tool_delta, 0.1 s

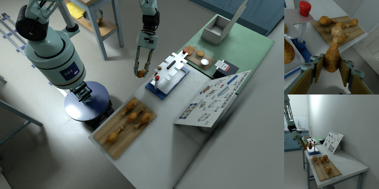R -16 849 612, -20 65 -73, -96 -29 0, 42. Base. Camera 956, 0 88 47, 100 1 0

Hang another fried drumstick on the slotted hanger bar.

R488482482511516497493 B500500500
